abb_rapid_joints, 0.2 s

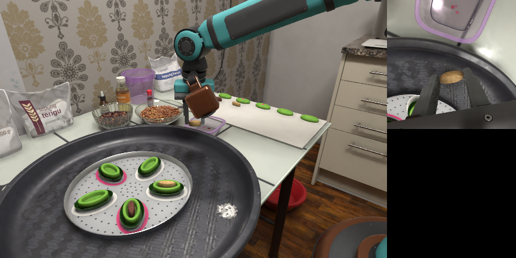R joints -5 7 106 -1 67 -112, 701 55 103, 0 -1 -100, -89 -46 0, 37. Camera 343 678 449, 45 -76 -46, -87 -50 -2
MoveAbsJ [-5.1,6.9,105.9,-0.5,66.9,-112.4], vmax, fine, tool0;
g_MoveTo 36.6;

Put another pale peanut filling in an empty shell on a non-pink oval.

MoveAbsJ [-10.7,9.2,103.1,0.0,67.3,-114.0], vmax, fine, tool0;
g_MoveTo 34.1;
